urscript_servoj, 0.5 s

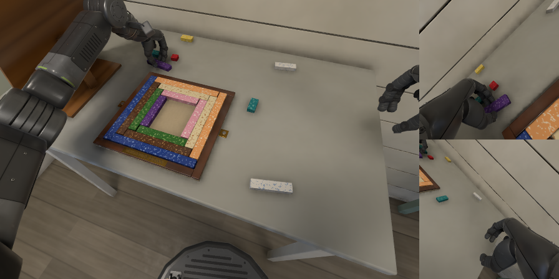R joints 115 80 -82 133 78 -82 54, 423 -297 952, 0 1 -100, 100 0 0, 34, tips 15 23 124, 24 71 126, 6 71 125, -10 40 66, -22 39 59. L joints 81 29 -49 54 63 -66 -10, 725 250 821, 0 1 -100, -91 41 0, 19, tips 15 -29 125, 23 -63 125, 7 -64 126, -10 -40 66, -21 -39 59. Torso joints 174. Base. Head 6 47. Camera 158 7 1240, 54 7 -84, 10 -99 -2
servoj([2.0065, 1.3890, -1.4323, 2.3137, 1.3552, -1.4358, 0.9386]) # right
rq_move(166) # right
set_thumb([0.015, 0.023, 0.124]) # right
set_index([0.024, 0.071, 0.126]) # right
set_middle([0.006, 0.071, 0.125]) # right
set_ring([-0.010, 0.040, 0.066]) # right
set_little([-0.022, 0.039, 0.059]) # right
servoj([1.4109, 0.5015, -0.8623, 0.9418, 1.0975, -1.1599, -0.1660]) # left
rq_move(204) # left
set_thumb([0.015, -0.029, 0.125]) # left
set_index([0.023, -0.063, 0.125]) # left
set_middle([0.007, -0.064, 0.126]) # left
set_ring([-0.010, -0.040, 0.066]) # left
set_little([-0.021, -0.039, 0.059]) # left
set_torso([0.174])
set_base([0.000, 0.000, 0.0000])
set_head([0.1057, 0.8214])

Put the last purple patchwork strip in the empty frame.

servoj([2.0071, 1.3899, -1.4317, 2.3145, 1.3560, -1.4361, 0.9383]) # right
rq_move(167) # right
set_thumb([0.015, 0.022, 0.124]) # right
set_index([0.023, 0.071, 0.125]) # right
set_middle([0.006, 0.070, 0.125]) # right
set_ring([-0.010, 0.040, 0.065]) # right
servoj([1.4428, 0.5109, -0.8759, 1.1069, 1.0574, -1.2874, 0.0065]) # left
rq_move(248) # left
set_thumb([0.016, -0.042, 0.121]) # left
set_index([0.023, -0.058, 0.124]) # left
set_middle([0.006, -0.060, 0.123]) # left
set_ring([-0.010, -0.040, 0.061]) # left
set_little([-0.020, -0.039, 0.054]) # left
set_base([0.000, 0.000, 0.0003])
